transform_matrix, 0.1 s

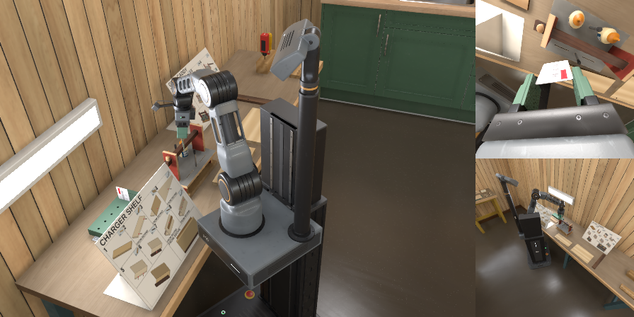R 23 -420 299, 14 -2 -99, -49 -87 -5, 53. Base. Camera 709 927 1305, -45 -65 -61, -80 60 -5
matrix: 0.858 -0.494 0.140 0.023 -0.496 -0.868 -0.024 -0.420 0.133 -0.049 -0.990 0.299; gripper: 0.053
base: 0.000 0.000 0.000

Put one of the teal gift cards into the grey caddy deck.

matrix: 0.765 -0.631 0.125 0.010 -0.629 -0.775 -0.064 -0.408 0.137 -0.030 -0.990 0.261; gripper: 0.051
